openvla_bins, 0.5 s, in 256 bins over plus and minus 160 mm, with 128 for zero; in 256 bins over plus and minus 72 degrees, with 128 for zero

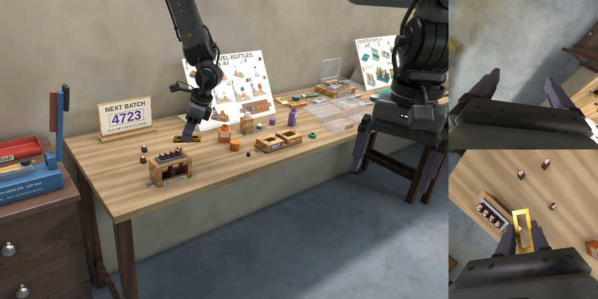R -122 -46 1127, -37 81 45, 3 -47 88, 33. L 272 38 576, -6 88 47, -85 -29 44, 94. Base. Camera 620, 5 -88 -47

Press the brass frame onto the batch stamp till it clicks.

98 143 80 128 76 109 3 128 128 128 128 128 128 255 128 128 128
